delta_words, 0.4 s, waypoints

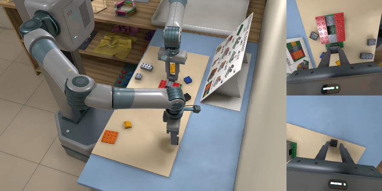R 47 1092 697, 0 100 0, -20 0 -98, 46. L 58 1069 1035, 0 100 0, -94 0 33, 30. Camera 1142, -6 76 65, 100 8 0

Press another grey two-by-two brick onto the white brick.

R right 0 L left 2 down 7 away 1 tipaway 0 close 10
